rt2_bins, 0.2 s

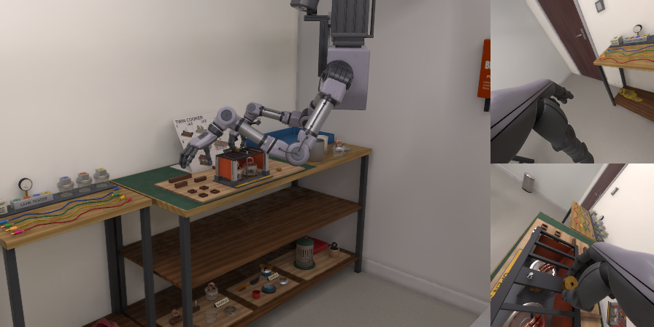R 553 -378 182, 0 0 -100, 80 60 0, 22, tips 15 27 124, 22 63 125, 5 64 125, -12 43 56, -28 40 51. L 578 428 327, 12 -3 -99, -83 -55 -9, 96, tips 15 12 123, 26 -105 124, 5 -106 125, -16 -106 122, -40 -102 103. Base. Camera 76 2350 897, 15 -95 -28, -99 -16 0

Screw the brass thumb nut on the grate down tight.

0 128 128 128 128 128 89 236 128 128 128 128 128 128 128 128 128 128 128 128 128 128 128 128 128 128 128 128 128 0 128 128 128 128 128 128 128 128 128 128 128 128 128 128 128 128 128 128
